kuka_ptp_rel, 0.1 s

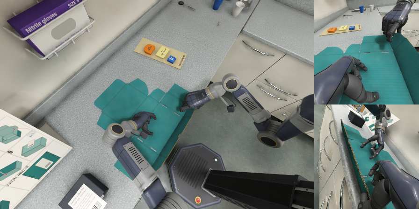R joints -2 -6 12 113 41 -81 -55, 389 -127 36, 10 14 -98, 65 74 17, 30, tips 16 16 107, 16 78 108, 6 43 74, -10 40 66, -21 39 59. L joints 14 47 -42 46 76 -86 -49, 497 37 16, -47 -18 -86, -34 94 -1, 43, tips 20 -7 125, 16 -87 126, 6 -43 72, -10 -41 64, -21 -39 58. Torso joints 669. Base. Camera 410 200 694, 18 -37 -91, -83 -55 6

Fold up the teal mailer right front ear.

R: PTP_REL {A1 -0.97, A2 3.86, A3 -0.98, A4 -2.65, A5 -0.63, A6 -1.23, A7 1.08}
R: GRIP(30.1)
L: PTP_REL {A1 0.05, A2 -0.04, A3 -0.01, A4 0.09, A5 -0.01, A6 -0.02, A7 0.02}
L: GRIP(50.3)
